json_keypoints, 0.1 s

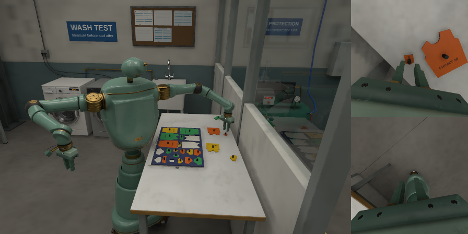R 299 -446 124, 0 0 -100, -83 -56 0, 26. L 232 737 44, -1 0 -100, -99 -10 1, 26. Base. Camera 1409 -444 827, -80 47 -39, 50 86 1
{"right": {"points": [299.5, -445.9, 243.8, 318.3, -432.7, 123.8, 280.4, -458.6, 123.8]}, "left": {"points": [232.3, 736.6, 163.9, 208.7, 734.3, 44.1, 254.3, 739.0, 43.8]}, "base": [0.0, 0.0, 0.000]}

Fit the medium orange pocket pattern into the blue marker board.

{"right": {"points": [299.7, -445.9, 243.8, 318.4, -432.8, 123.8, 280.6, -458.7, 123.8]}, "left": {"points": [234.1, 736.6, 151.8, 210.4, 734.2, 32.0, 256.0, 739.0, 31.7]}, "base": [-0.1, 0.0, 0.000]}
